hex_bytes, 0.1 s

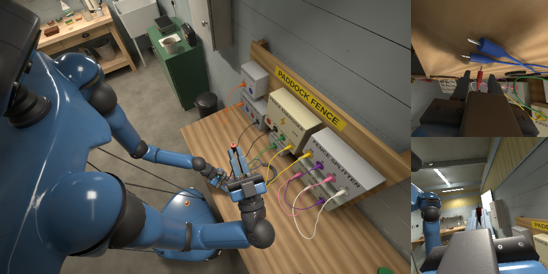R 12 460 247, -22 -50 84, 97 1 26, 11. L -10 986 317, 69 61 -39, 57 -12 81, 42. Base. Camera 1024, -13 83 55, 99 15 0

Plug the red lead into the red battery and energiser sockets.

800800800800800800FEB7E280C8267F1816814FA4800800800
